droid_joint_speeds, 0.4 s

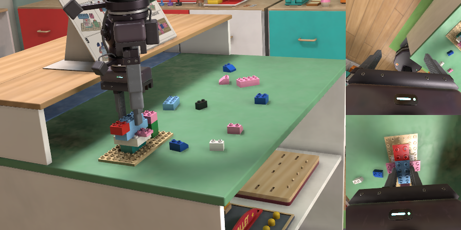R joints 86 -7 -116 33 -72 19 60, 601 -36 80, 0 0 -100, 96 -28 0, 31. L joints 125 46 -128 97 -76 22 151, 491 283 247, 1 0 -100, 26 -97 1, 110. Torso joints 716. Base. Camera 241 1167 519, 20 -92 -33, -98 -18 -8

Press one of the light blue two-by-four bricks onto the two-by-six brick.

[0.08, 0.06, 0.07, 0.14, -0.06, -0.04, 0.03, 0.58, 0.02, 0.02, 0.00, 0.03, -0.01, -0.01, 0.01, 0.00, 0.000, 0.000, 0.000, 0.000]
